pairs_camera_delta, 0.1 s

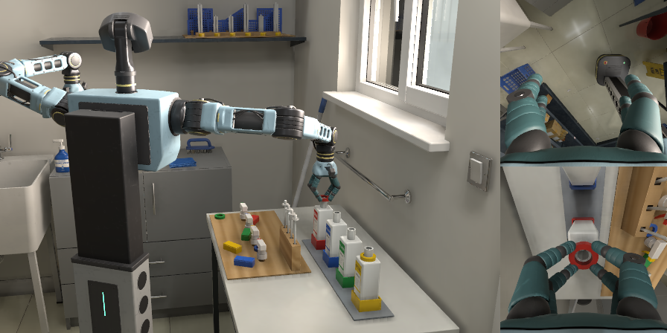R 262 106 1913, 0 96 28, -98 5 -17, 20, tips 19 -18 130, 19 18 130, -19 17 130, -19 -16 130. L -686 -194 2111, 0 96 28, 95 8 -30, 112, tips 19 66 131, 19 -66 131, -19 -66 131, -19 66 131. Base. Camera 840, 0 -96 -28

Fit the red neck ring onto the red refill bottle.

R: position x=+0 y=+6 z=+2 grip=-15 thumb thumb_x=-1 thumb_y=+11 thumb_z=-4 index index_x=+4 index_y=-18 index_z=-7 middle middle_x=+4 middle_y=-14 middle_z=-5 ring ring_x=+4 ring_y=+15 ring_z=-6 | L: position x=+0 y=+0 z=+0 rotation rx=+0.1 ry=+0.0 rz=+0.0
